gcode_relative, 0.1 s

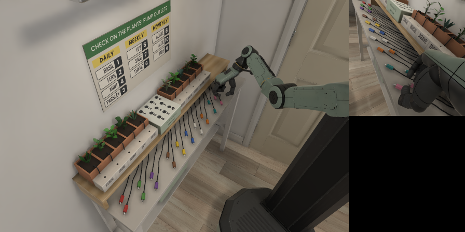R -36 -595 51, 10 18 -98, 88 -47 0, 13, tips 22 33 129, 23 79 131, 8 52 90, -13 48 80. Base. Camera 733 48 884, -39 -57 -72, -83 56 0

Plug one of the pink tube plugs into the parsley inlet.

G91 G1 X0.0 Y0.0 Z-7.2 A0.0 B0.0 C0.0 S13.2
